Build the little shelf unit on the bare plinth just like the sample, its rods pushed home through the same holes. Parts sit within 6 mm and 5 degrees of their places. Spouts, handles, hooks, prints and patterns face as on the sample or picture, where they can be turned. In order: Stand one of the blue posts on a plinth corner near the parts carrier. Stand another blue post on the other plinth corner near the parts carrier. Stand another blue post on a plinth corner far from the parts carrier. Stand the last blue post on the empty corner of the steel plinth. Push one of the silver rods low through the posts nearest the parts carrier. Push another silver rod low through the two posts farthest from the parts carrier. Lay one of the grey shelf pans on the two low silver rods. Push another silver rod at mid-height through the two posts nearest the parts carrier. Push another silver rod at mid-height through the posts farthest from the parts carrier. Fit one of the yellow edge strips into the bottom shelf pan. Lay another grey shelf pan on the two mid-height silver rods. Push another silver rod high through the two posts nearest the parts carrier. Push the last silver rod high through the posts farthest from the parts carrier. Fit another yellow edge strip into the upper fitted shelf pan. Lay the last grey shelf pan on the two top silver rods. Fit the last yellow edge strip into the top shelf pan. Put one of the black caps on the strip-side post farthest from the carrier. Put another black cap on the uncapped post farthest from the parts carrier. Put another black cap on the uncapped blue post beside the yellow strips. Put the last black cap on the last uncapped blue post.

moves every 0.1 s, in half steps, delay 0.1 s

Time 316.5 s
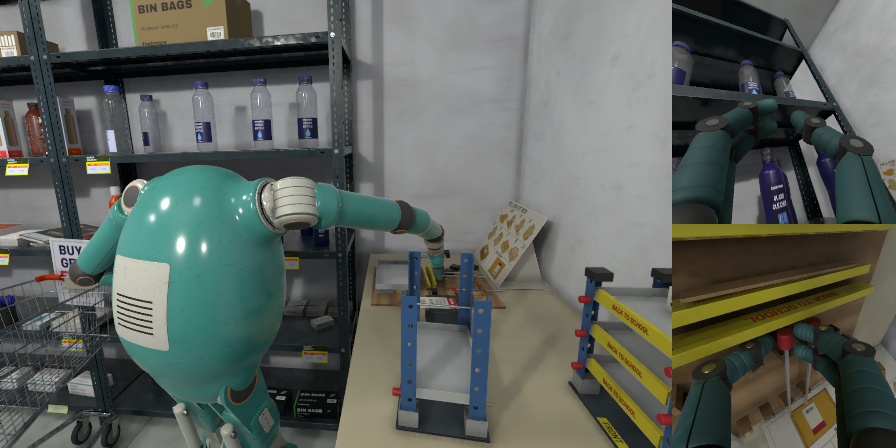C512 R595625588524584548511448585015t500484646i512515647m488516647e542549501 L402553571547417531582527450012t500515645i512486647m488486646e309587520

Rt500501499i500498499m500499499
Rt500507497i500494497m500495498
Rt500513494i500489495m500490496
Rt500518492i500485494m500486495
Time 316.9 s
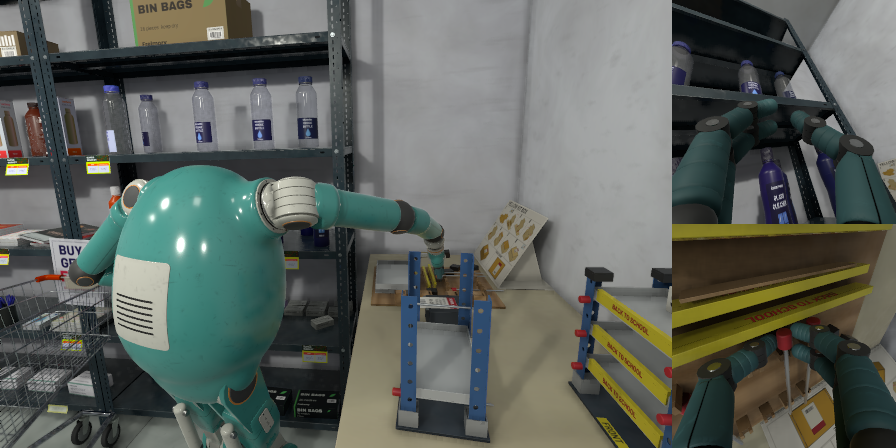C512 R595625588524584548511448585010t500487645i512514647m488514646e542549501 L402553571547417531582527450012t500515645i512486647m488486646e309587520

Rt500516492
Rt500515493i500484493m500490496
Ri500483493
hold
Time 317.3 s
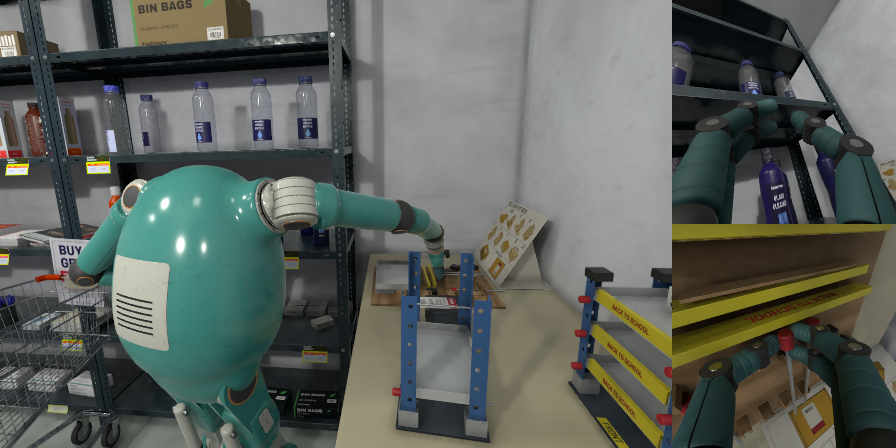C512 R595625588524584548511448585007t500489645i512514647m488512645e542549501 L401553571547417531582527450012t500515645i512486647m488486646e309587520

hold
R500492498
R500480498
R502466500
